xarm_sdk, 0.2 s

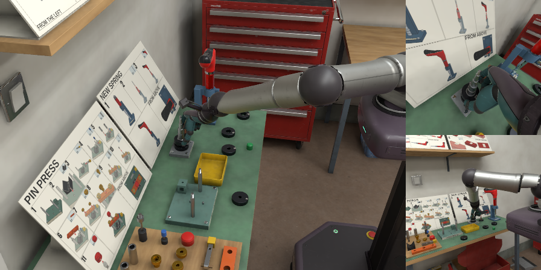R 712 -6 55, 37 17 -91, 42 -91 0, 29, tips 16 16 124, 16 75 125, 6 45 63, -10 43 56, -22 42 50. Camera 468 1112 895, 12 -80 -59, -99 -15 0
arm.set_servo_cartesian([712.3, -5.6, 55.2, 180.0, -23.8, 24.7])
arm.set_gripper_position(256)
arm.move_thumb(15.8, 16.2, 124.4)
arm.move_index(15.7, 75.5, 125.4)
arm.move_middle(6.3, 44.8, 62.6)
arm.move_ring(-10.0, 43.1, 55.6)
arm.move_little(-22.0, 41.8, 50.5)

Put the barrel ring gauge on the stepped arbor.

arm.set_servo_cartesian([712.1, -5.8, 51.1, 180.0, -23.8, 24.7])
arm.set_gripper_position(124)
arm.move_thumb(17.1, 31.1, 122.3)
arm.move_index(17.0, 60.9, 123.0)
arm.move_middle(6.3, 44.8, 62.5)
arm.move_ring(-10.3, 42.5, 55.8)
arm.move_little(-21.3, 41.0, 51.2)
